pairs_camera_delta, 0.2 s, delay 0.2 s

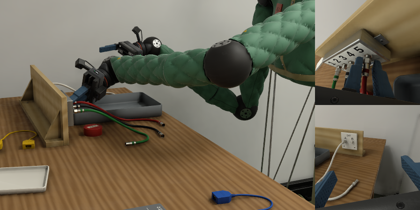R -189 -198 2003, -80 22 -56, -59 -45 67, 110. L -255 -6 1487, -55 52 -65, -22 67 71, 17. Camera 452, 0 -97 -25

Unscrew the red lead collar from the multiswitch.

R: position x=+0 y=+0 z=+0 rotation rx=+0.0 ry=-0.1 rz=+0.0 | L: position x=-1 y=-1 z=+0 rotation rx=-4.5 ry=+0.2 rz=-2.1
